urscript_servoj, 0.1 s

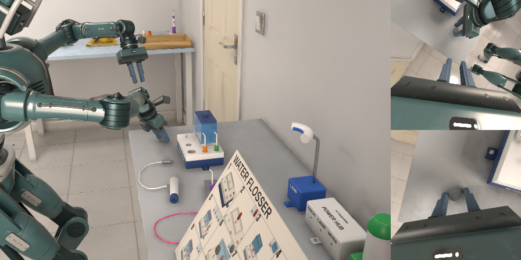R joints 82 9 -99 84 -120 62 55, 528 72 18, 40 23 -89, 48 -88 -1, 38. L joints 108 64 -96 107 -67 73 -27, 462 222 209, 16 -42 -89, -93 -36 0, 21. Torso joints 334. Base. Camera 348 -1408 696, 19 90 -40, 98 -21 -1
servoj([1.4249, 0.1531, -1.7235, 1.4649, -2.0928, 1.0740, 0.9670]) # right
rq_move(168) # right
servoj([1.8821, 1.1132, -1.6812, 1.8612, -1.1781, 1.2738, -0.4728]) # left
rq_move(206) # left
set_torso([0.334])
set_base([0.000, 0.000, 0.0000])

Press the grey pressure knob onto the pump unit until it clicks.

rq_move(255) # right
set_base([0.000, 0.000, 0.0002])
